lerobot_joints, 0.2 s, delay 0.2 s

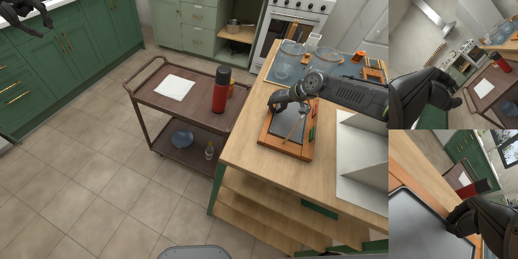R joints 84 53 -106 69 110 -39 -53, 616 -349 40, 12 -23 -97, 58 80 -12, 1, tips 12 31 104, 21 43 105, 5 46 105, -9 36 47, -18 35 43. L joints 114 73 -91 96 102 -52 -9, 572 331 382, 36 -11 -93, -79 50 -36, 16, tips 13 -25 105, 20 -53 105, 5 -54 106, -8 -34 55, -18 -33 50. Torso joints 779. Base. Head -2 52. Camera 129 -2 562, 61 -2 -79, -4 -100 0
{"right_j1.pos": 83.6, "right_j2.pos": 53.0, "right_j3.pos": -105.8, "right_j4.pos": 68.6, "right_j5.pos": 109.8, "right_j6.pos": -38.9, "right_j7.pos": -53.3, "right_grip.pos": 2, "right_thumb_x.pos": 12.2, "right_thumb_y.pos": 30.8, "right_thumb_z.pos": 104.2, "right_index_x.pos": 20.5, "right_index_y.pos": 43.5, "right_index_z.pos": 105.2, "right_middle_x.pos": 5.0, "right_middle_y.pos": 46.2, "right_middle_z.pos": 105.3, "right_ring_x.pos": -8.7, "right_ring_y.pos": 35.8, "right_ring_z.pos": 47.2, "right_little_x.pos": -18.3, "right_little_y.pos": 34.9, "right_little_z.pos": 42.9, "left_j1.pos": 113.9, "left_j2.pos": 73.0, "left_j3.pos": -91.2, "left_j4.pos": 96.1, "left_j5.pos": 101.9, "left_j6.pos": -52.1, "left_j7.pos": -8.7, "left_grip.pos": 20, "left_thumb_x.pos": 12.9, "left_thumb_y.pos": -24.7, "left_thumb_z.pos": 104.6, "left_index_x.pos": 19.7, "left_index_y.pos": -53.2, "left_index_z.pos": 105.3, "left_middle_x.pos": 5.3, "left_middle_y.pos": -53.8, "left_middle_z.pos": 105.6, "left_ring_x.pos": -7.9, "left_ring_y.pos": -34.0, "left_ring_z.pos": 55.3, "left_little_x.pos": -17.7, "left_little_y.pos": -33.0, "left_little_z.pos": 50.1, "t1.pos": 779.0, "forward.pos": 0.0, "left.pos": 0.0, "turn_left.pos": 0.0, "pan.pos": -2.0, "tilt.pos": 52.2}

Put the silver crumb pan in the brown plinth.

{"right_j1.pos": 83.6, "right_j2.pos": 53.0, "right_j3.pos": -105.9, "right_j4.pos": 68.6, "right_j5.pos": 109.7, "right_j6.pos": -38.9, "right_j7.pos": -53.3, "right_grip.pos": 23, "right_thumb_x.pos": 12.2, "right_thumb_y.pos": 24.8, "right_thumb_z.pos": 104.2, "right_index_x.pos": 20.2, "right_index_y.pos": 58.1, "right_index_z.pos": 104.5, "right_middle_x.pos": 5.8, "right_middle_y.pos": 53.7, "right_middle_z.pos": 104.7, "right_ring_x.pos": -8.7, "right_ring_y.pos": 34.8, "right_ring_z.pos": 51.2, "right_little_x.pos": -18.4, "right_little_y.pos": 32.9, "right_little_z.pos": 47.1, "left_j1.pos": 113.8, "left_j2.pos": 72.9, "left_j3.pos": -91.2, "left_j4.pos": 95.9, "left_j5.pos": 102.0, "left_j6.pos": -52.1, "left_j7.pos": -8.8, "left_grip.pos": 21, "left_thumb_x.pos": 12.9, "left_thumb_y.pos": -24.5, "left_thumb_z.pos": 104.6, "left_index_x.pos": 20.2, "left_index_y.pos": -52.9, "left_index_z.pos": 105.3, "left_middle_x.pos": 5.2, "left_middle_y.pos": -53.5, "left_middle_z.pos": 105.5, "left_ring_x.pos": -7.9, "left_ring_y.pos": -34.0, "left_ring_z.pos": 55.4, "left_little_x.pos": -17.5, "left_little_y.pos": -33.1, "left_little_z.pos": 50.2, "t1.pos": 778.9, "forward.pos": 0.0, "left.pos": -0.1, "turn_left.pos": 0.0, "pan.pos": -2.0, "tilt.pos": 52.2}
